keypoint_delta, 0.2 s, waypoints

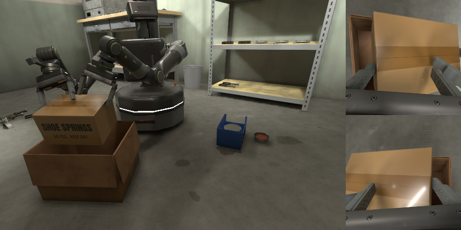R -459 218 683, 28 81 -52, -96 27 -9, 110. L -321 211 696, -42 89 -18, -91 -39 16, 110. Camera 616, -2 39 92, 100 4 0

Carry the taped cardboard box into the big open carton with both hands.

R504557496502495503514499498 L482556499515514494513496497
